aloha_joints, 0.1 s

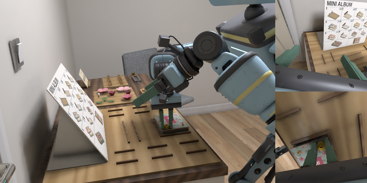R joints 107 5 -86 88 -100 92 -7, 463 50 46, -1 0 -100, 100 -1 -1, 21. L joints 70 57 -15 123 -119 79 22, 557 311 257, 77 -27 -58, -34 -94 -1, 110. Torso joints 396. Base. Camera 604 1015 482, -4 -96 -29, -100 6 -7
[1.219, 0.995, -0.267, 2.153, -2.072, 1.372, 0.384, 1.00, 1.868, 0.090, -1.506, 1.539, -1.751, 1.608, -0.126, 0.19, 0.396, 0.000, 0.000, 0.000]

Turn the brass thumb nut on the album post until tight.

[1.222, 0.994, -0.269, 2.154, -2.073, 1.374, 0.385, 1.00, 1.848, 0.091, -1.481, 1.537, -1.771, 1.638, 0.362, 0.00, 0.396, 0.000, 0.000, 0.000]
